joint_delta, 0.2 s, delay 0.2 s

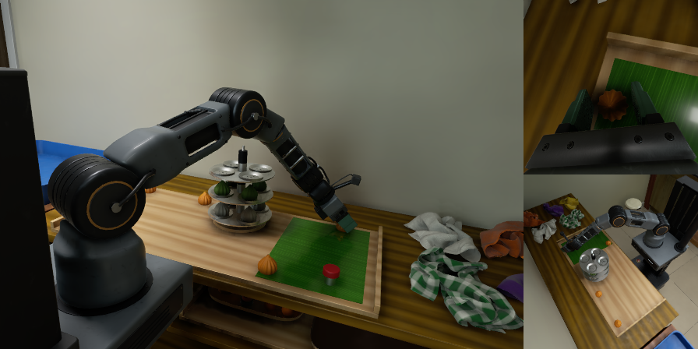R joints 24 62 69 -68 31 -83, 637 -352 42, 29 -64 -71, -91 -41 0, 57. Torso joints 508. Base. Camera -344 -404 466, 91 30 -30, 33 -94 7

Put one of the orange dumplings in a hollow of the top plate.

R500500500500500500479 B500500500
